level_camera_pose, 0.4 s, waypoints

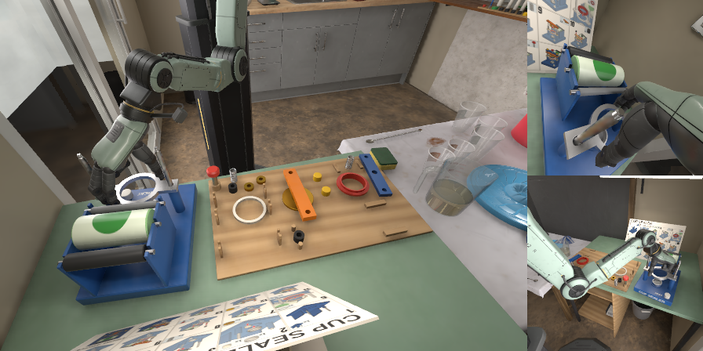R -304 416 399, -3 100 1, -65 -1 -76, 96, tips 20 -3 150, 30 112 151, 8 112 150, -13 51 67. Camera 1328, -1 69 72, 100 1 0
R424604350497600501435499424096t500500500i500500500m500500500r500500500

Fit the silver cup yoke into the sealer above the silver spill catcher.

R424604350497600501435499424107t500494499i500506500m500507500r500500501
